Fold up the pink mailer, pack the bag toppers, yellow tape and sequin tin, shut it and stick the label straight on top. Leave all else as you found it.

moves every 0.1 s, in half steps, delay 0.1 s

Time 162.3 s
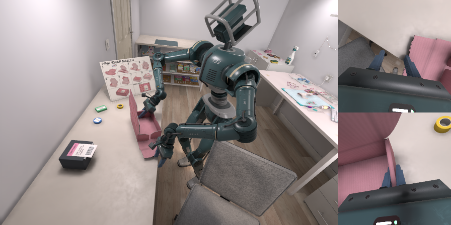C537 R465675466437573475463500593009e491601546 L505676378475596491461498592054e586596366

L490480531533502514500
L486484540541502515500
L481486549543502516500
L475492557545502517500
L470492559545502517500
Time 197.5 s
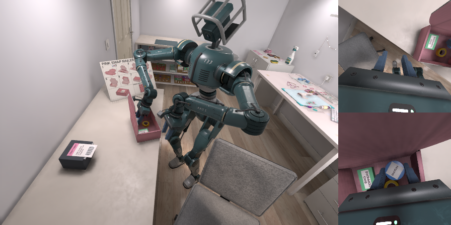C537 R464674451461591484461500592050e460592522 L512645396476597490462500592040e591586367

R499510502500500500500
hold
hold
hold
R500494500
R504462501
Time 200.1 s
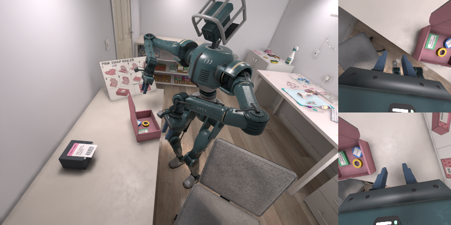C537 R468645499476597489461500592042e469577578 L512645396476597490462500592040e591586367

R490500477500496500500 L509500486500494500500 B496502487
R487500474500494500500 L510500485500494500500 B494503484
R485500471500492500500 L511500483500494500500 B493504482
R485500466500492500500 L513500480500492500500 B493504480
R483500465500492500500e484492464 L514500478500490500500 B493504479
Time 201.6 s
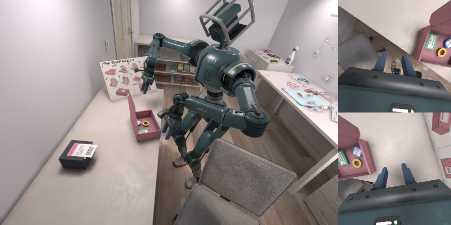C537 R468645499476597490461500592039e487574577 L512645396476596490462500592040e590585364

R496500487 L505500494 B497501493
L502500496 B499501496
hold
L498500499500498500500
L500500500
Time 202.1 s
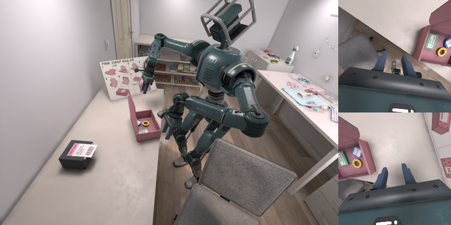C537 R468645499476597490461500592039e489574577 L512644396476596490462500593040e590585363

hold
hold
hold
R500504500 L500504500
R500516500e500516500 L500516500e500516500
R500534500e500534500 L500532500e500534500
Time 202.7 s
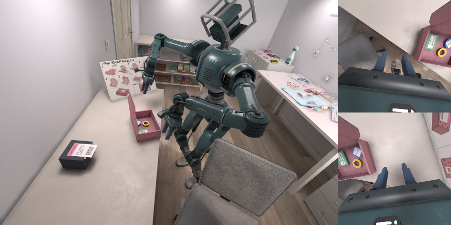C537 R468645499476597490461500592039e489575577 L512645396476596490462500592040e590585363

R500542500e500542500 L500542500e500542500
R500538500e500540500 L500540500e500540500
R500528500e500530500 L500528500e500532500
L500512500
hold
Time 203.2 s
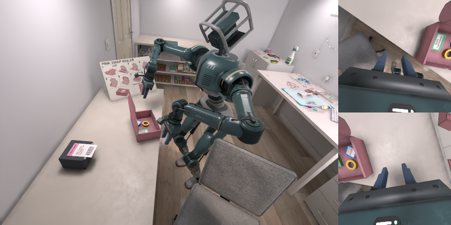C537 R468655499476597490461500592039e489584577 L512654396476596490461500592040e590595363

hold
R500502500
hold
R497498496497492501497 L496496500501508503496
R487482485489460504500 L478482500505540509500
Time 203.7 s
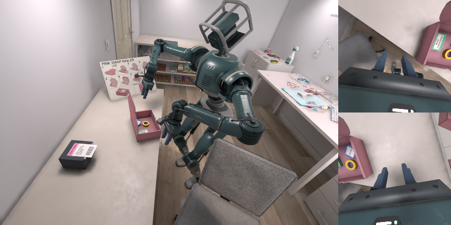C537 R468655499476597490461500592039e489584577 L512654396476596490461500592040e590595363

R477466473481428506500 L462466501507572517500
R473458469478416509500 L454460502509586522500
R473460469478414509500 L457460501509588522500
R475460470479414510500 L459460502509586522500
R476460472479414512500 L462460501509586522500
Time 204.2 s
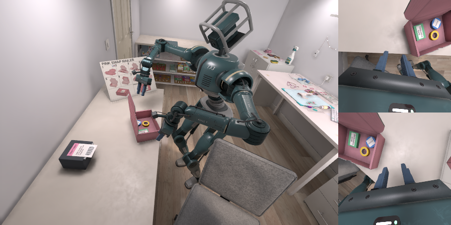C537 R463646493486592463415508553036e492586584 L503646396463592516522492597036e594594363

R479462474478416509500 L462462501507586521500
R477462473478418509500e484514470 L462464501507584521500e445502508
R468470462480426508500e473512442 L447470503508574520500
R455482447483438507500 L429480503505562516500
R457508439491462505500 L423506511502538510500
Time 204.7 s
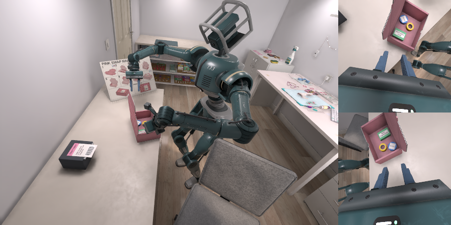C537 R455636485515582445402503479036e489590577 L491636396472582550585496553036e581596365

R464532438496486503500 L429532518500514504500
R484544446 L451546527
R501550456499500502464 L471550532500500500464
R506536474 L487536522
L496514509
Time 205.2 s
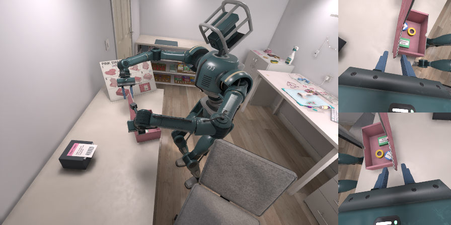C537 R449644469524580444408500462032e483596558 L475643402478580556593499537036e563601373

L502502501499498502500
hold
hold
hold
hold
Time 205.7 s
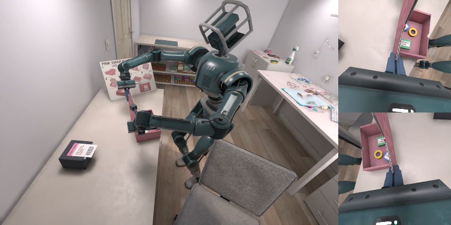C537 R449646468523580444408500462002e483597557 L475645404477580556593500538002e563602373

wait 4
R505502503502520501500e502486523 L506498501500480500500
R513500504502540501500 L513498504500460500500
R520502505502554501500e510464556 L517500511498446499500
R521502503503564499500 L515500514498438499500e560482474
R521502502503564499500 L516500517500436500500e548474479
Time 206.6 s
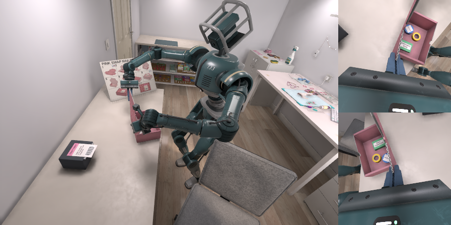C537 R452646469508579440401499487002e485593566 L477645405464580548580500560002e571601369

R521502499502560501500 L514500518500440500500e533480487
R520502496502556501500e501468498 L511500519500446500500e517488493
R521504494501554498500e497500492 L509500518500448500500e505500498
R520504492500556500500e494532486 L508502520499444502500e499524502
R521506488498562504500e489558472 L506504523499438506500e483548512
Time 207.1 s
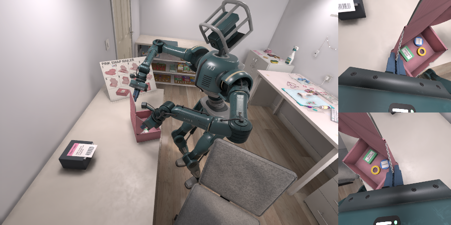C537 R457646468474579444409499541002e486584570 L481645409443579522537501593002e580597365

R522506486495566506500e489578454 L506504525500434509500e469568523
R523510485491570509500e489576437 L506506528499432515500e455572533
R523512485484572514500 L506510529498430521500
R523516489480560522500 L507514526498442530500
R522522495480540528500 L513518520495460538500
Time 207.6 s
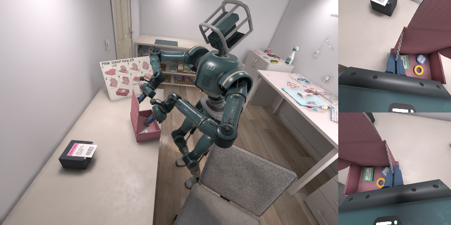C537 R464647465438571466451498587002e484601557 L483647416433571480474502597002e571613372

R520524501479520534500 L517522515491480540500
R518526504481508535500e510542485 L517522511488492539500
R516526508483502534500e510536489 L516524508486500538500
R514526507486498533500 L513524504485504535500
R511526505489498530500 L510522503485504531500e520522505
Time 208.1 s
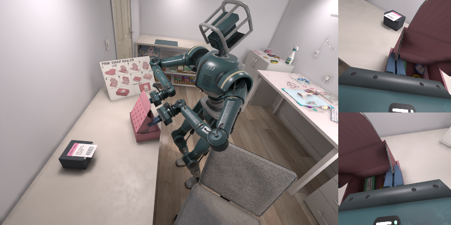C537 R469652465414540469468503595002e486613548 L487652420417541461456497590002e572626377

R509522504491498527500 L508518502487504527500
R505520503491498522500 L506516501489502522500
R505516503494498517500 L504512502491502518515
R504512502495498511500 L502508501495502511500
L503504499495504502500
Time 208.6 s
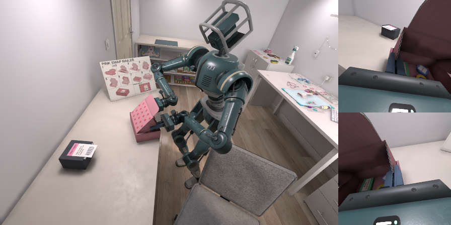C537 R472657466408515465465502594002e488621546 L489657420409515461460498592006e576632379

L512500499496504498500
L522496504498502499500
L541494511
L558490517500500500503e521502494
L564484496497500496500e535484479
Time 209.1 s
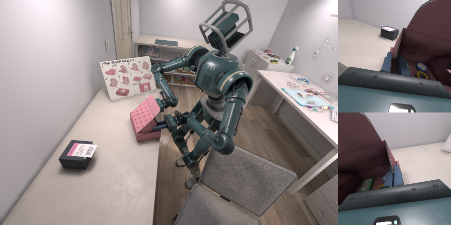C537 R472658466407512464464502593002e489622546 L495657422408513462462500593017e580632378

L564480456496502489540e563454458
L543466434488506474500e568420444
L511448436479514456500
L484436452473520447500
L469434472473524447500
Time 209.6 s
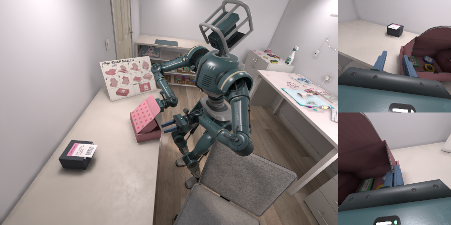C537 R472658466407512464464502593002e489621546 L507649411410528466469515594047e594616367

R497502501 L464434482475524447500
L463436489475526447500
L464438491474528445500
L464444500475534443500
L468458524480546437500
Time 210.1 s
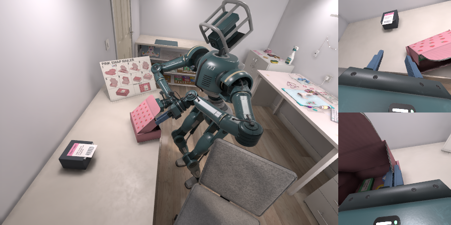C537 R472658466408512464464502593002e489621546 L498630406426562474507545589060e588596363

L474474549488558429500
L479484565493564428500
L484492574497566429500
L481498584498564432500e384468572
L475504592499554444500e386476587
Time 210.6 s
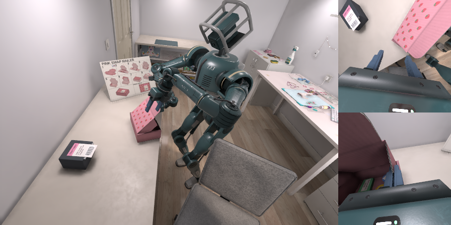C537 R472658466408512464464502593002e489621546 L491622419469595494574527561060e563584373

L468516598499534466500e404490587
L468524589500514487500
L480516550
hold
hold
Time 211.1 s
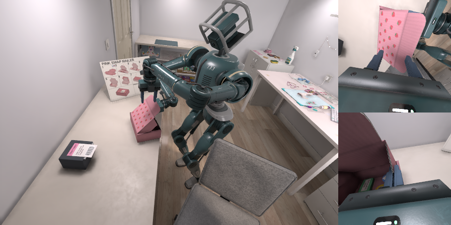C537 R472658466408512464464502593002e489622546 L484625442497600499593503537060e541581392

L501500498500500500500
L500502500
hold
hold
hold
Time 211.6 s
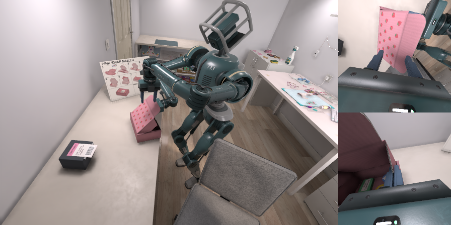C537 R472658466408512464464502593002e489622546 L484625441497600499593503538060e541581392

L505524504499498502500
R500502500501498498500 L510548507498496504500
L514552507498496504500
R500502500499498497500 L514542507498498504500
L514538507498500508500
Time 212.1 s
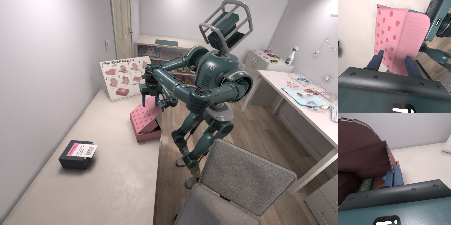C537 R472658466408511463463502593002e489621546 L487633443495600497592506540060e541585390

L514536507496500513500
L508534502490500520500
L498532499487502527500
L489530495488502530500
L484528492488500530500e504500495
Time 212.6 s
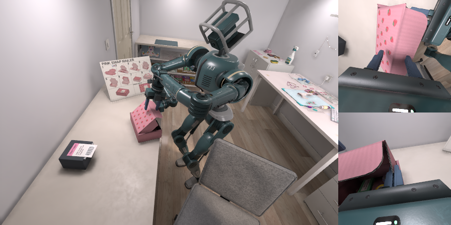C537 R472658466408512462462502593002e489622546 L488641443477597490589525538060e543588388

L480520490488500530500e504498495
Re497494496 L480512490488500530500e502504496
L482506491489500526500
L486504493490500520500
L489502495495500511500
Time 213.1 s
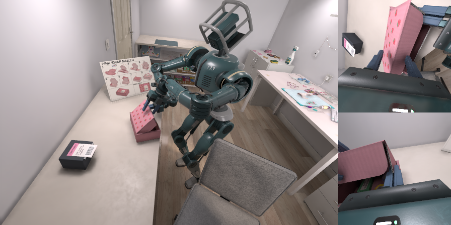C537 R471658466408513464464502593002e488621546 L484644442454587480580550534060e544588387

L495500497499500502500
L506500501506498483500
R503502499498496499515 L518500504515498465500
R502502501502494501500 L526500511518500458500
R503502504504494502500 L530502512518500460500
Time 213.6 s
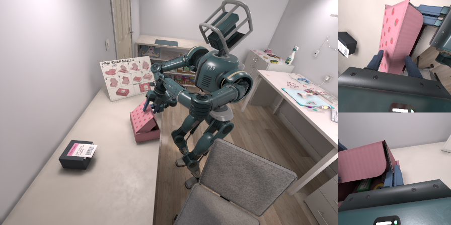C537 R471658466408513463463501593002e488620546 L486644442468594486586535537060e544588387

R513500509 L520502510511500474500
R527496518
R548492526498498499500
R556488536498498499535e514528531
R527490562502498501500e519526574
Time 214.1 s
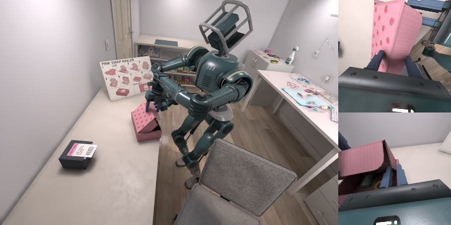C537 R479657471409513461461500592019e489621548 L489645444483598493590519539060e543589388

R487494585504500500540
R445500576511498483537
R416506548515496461500
R415506518513496446500e504428578
R426504497509496440500
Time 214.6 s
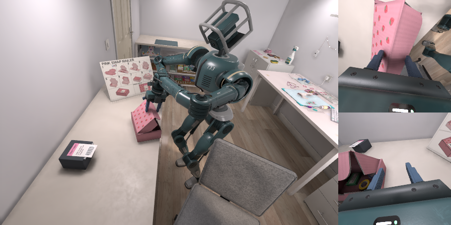C537 R469657488414534461459500591064e491615573 L489644444483598492590519539060e543589388

R436502486509496437500
R444504479508494439500
R451508474508492439500
R453510473509492442500
R460512469508490444500e482492455
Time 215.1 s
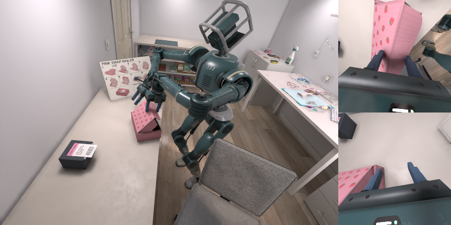C537 R452658483449577462459517590070e489599577 L489644444483598492590519539060e543589388

R468518464505488445500e484524446
R475522461504486446500e483528429
R475520461505484449500
R482518464505486458500
R490514471503492470500
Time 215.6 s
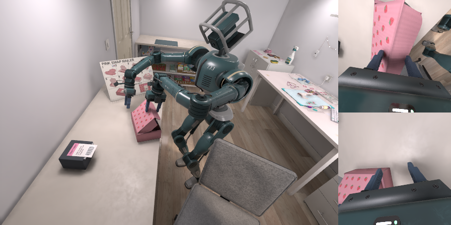C537 R443662473496593463460533586070e484601559 L489644444483598492590519539060e543589388

R494510475502494479500
R494510475501494480500
R494512475503494481500
R494512475503494481500
R495510473503494481500
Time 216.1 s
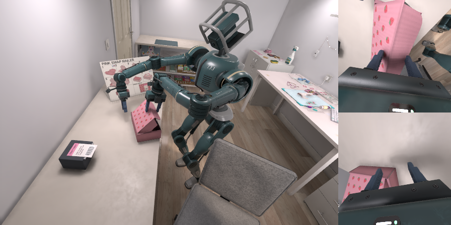C537 R442665465518592465462540584070e484605539 L489644444483598492590519539060e543589388

R512514457503496486500
R534520436502500492500
R543526425
R546526425
R546520442
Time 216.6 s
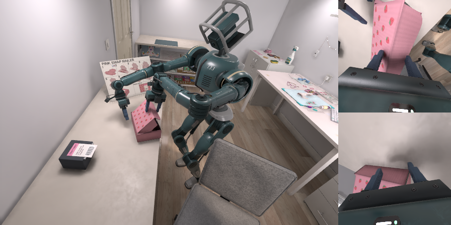C537 R449670450528590466464542583070e491607516 L489644444483598492590519539060e543589388

R543512468
R528508489 L500502500
hold
hold
hold
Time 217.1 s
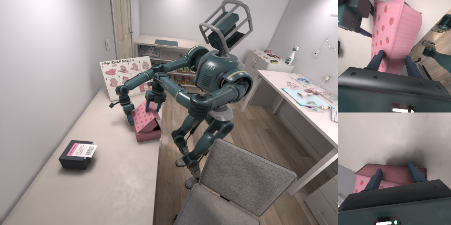C537 R457673443527590467464542584070e491610517 L489644444483598492590519539060e543589388

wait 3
R505500504500504500500e490494520 L496516498498504504500
R509500509500506500500 L495530496496508507491
R507500508 L495534496496506513500
L495532496491502522482
R504502500501500498500 L499532497485500535500
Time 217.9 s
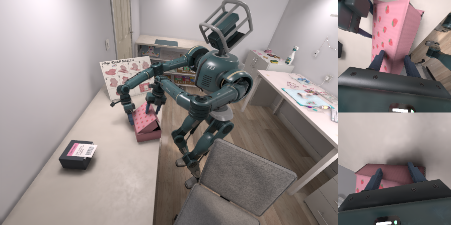C537 R457672445526590465467542585069e489609521 L489649444477597491590525535052e544591387

L503530499482500547490
L502530501482500551500
L504530502484500546500e495524506
L504526502490500529500e493518510
L504522502497500505500e498516504
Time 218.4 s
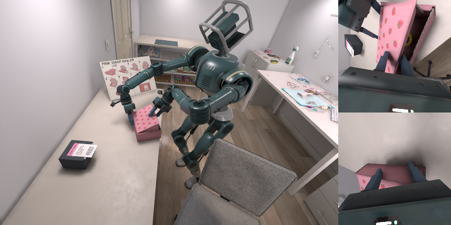C537 R458672445526590465468542585069e489609521 L489657444441578477572563528034e545597387

L504516500510500471500e505498494
L506508501522500442505e505482494
L506504501525498435500e502482496
L505504503524498438507
L506506501521500444500
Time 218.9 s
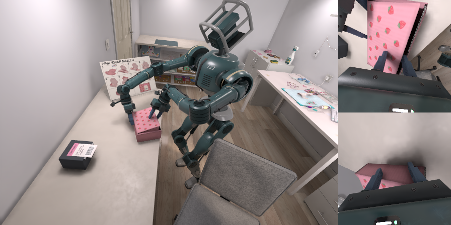C537 R458672445526590465468542585069e489609521 L491659444466593486587537534040e545595386

L505508503521500448504
L509512504519500456500
L507514504514500467500
L505518503508500479500
L504518502503500488500
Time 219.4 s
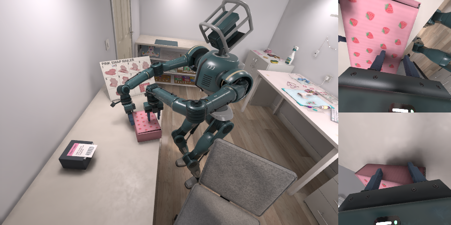C537 R458672445527590466467542585070e489609521 L493661445508600503593491536050e542598390

L502514501
hold
hold
L499478497500500500500
L494450486497502505480
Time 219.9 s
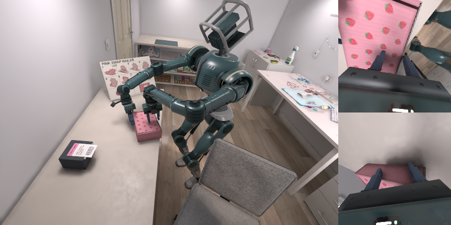C537 R458672445527590466467542585070e489609521 L493663445512599504592487536050e541599392

L476448448490504524500
L460466409482504545500e546462447
L451478391477506556500
L448482388476506557500
L446484389476508557500
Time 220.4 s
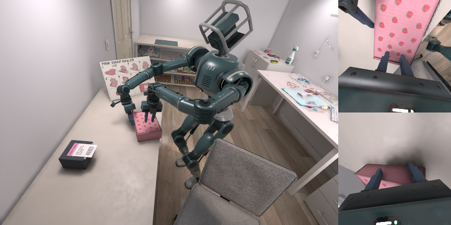C537 R458672445527590466467542585070e489610521 L485653428483598492593519533030e550592381

L445486390478508558500
L437492398481510557500
L426500406485512557500
L416512416489516555500
L411522427494520553500e517546497
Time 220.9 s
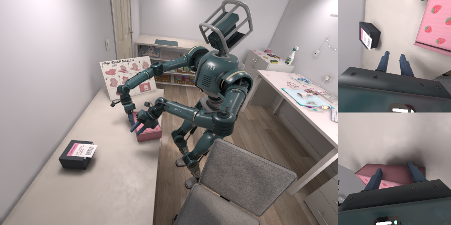C537 R458672445527590466467542585070e489609521 L469650399434572479570569517030e567596370

L407526436496522549500e502560510
L408526442497522547500e491582522
L427524453498518539500
L446520465499512529500
L452512470498510526500
